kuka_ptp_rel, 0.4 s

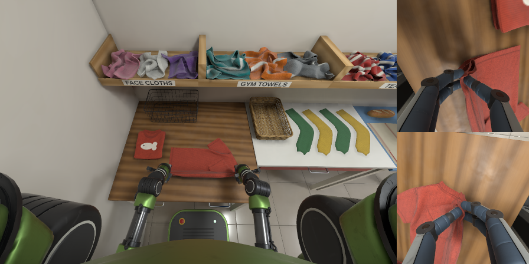R joints 6 -35 122 24 -39 145, 352 -219 843, 22 -1 -98, -94 -28 -21, 0, tips 0 -10 145, 12 5 146, -12 6 146. L joints -9 -33 121 9 -37 164, 357 170 842, 22 0 -98, 92 -33 20, 0, tips 0 9 145, 12 -6 146, -12 -6 146. Torso joints 687. Base. Head 0 57. Camera 100 0 1680, 54 0 -84, 0 -100 0

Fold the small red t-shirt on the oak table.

R: PTP_REL {A1 0.48, A2 -3.81, A3 -2.52, A4 3.20, A5 4.82, A6 -4.08}
R: GRIP(0.5)
L: PTP_REL {A1 -1.63, A2 -3.96, A3 -2.35, A4 -0.87, A5 6.08, A6 1.36}
